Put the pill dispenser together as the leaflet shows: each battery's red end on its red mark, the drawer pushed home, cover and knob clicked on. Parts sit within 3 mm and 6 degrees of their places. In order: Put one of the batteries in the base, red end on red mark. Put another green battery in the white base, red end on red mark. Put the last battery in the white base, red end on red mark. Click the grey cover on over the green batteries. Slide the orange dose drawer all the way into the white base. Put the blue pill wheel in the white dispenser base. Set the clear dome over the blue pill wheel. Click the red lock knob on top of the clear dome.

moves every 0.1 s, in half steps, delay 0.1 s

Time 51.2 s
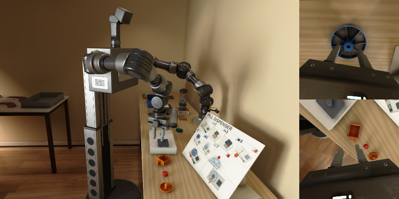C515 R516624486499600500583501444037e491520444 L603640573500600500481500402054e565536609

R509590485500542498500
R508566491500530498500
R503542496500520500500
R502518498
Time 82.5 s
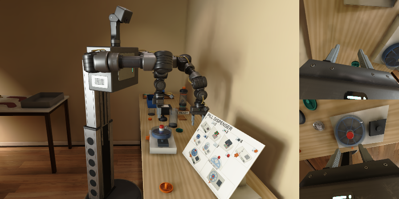C515 R518609556500600500508500400056e519513501 L586624555500600500400500492057e565522603

Re499494504
hold
hold
hold
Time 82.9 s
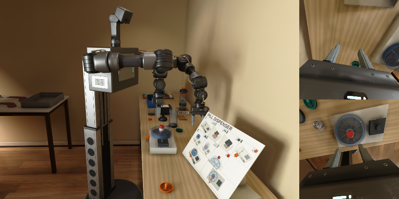C515 R518608556500600500508500400056e519512502 L587624555500600500400500492057e565522603

hold
hold
hold
hold
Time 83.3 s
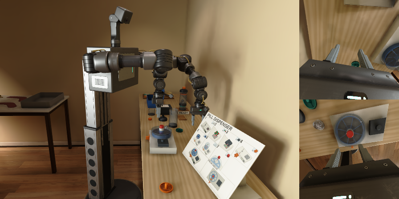C515 R518608556500600500508500400056e519512502 L587624555500600500400500492057e565522603

hold
hold
hold
hold
